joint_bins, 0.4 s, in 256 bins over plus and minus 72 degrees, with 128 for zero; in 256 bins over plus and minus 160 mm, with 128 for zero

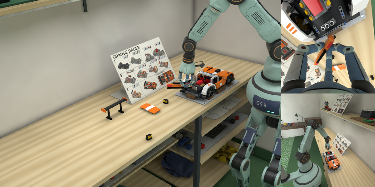R joints 56 29 114 5 28 -87, 218 -401 90, -3 -10 -99, 89 45 -8, 7, tips 0 -18 145, 6 6 143, -4 6 144. Torso joints 261. Base. Camera 1649 601 928, -65 -61 -45, -67 74 -5

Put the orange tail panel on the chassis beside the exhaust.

122 116 147 121 118 185 30 128 128 128 128 128 128 128 128 128 128 128 128 128
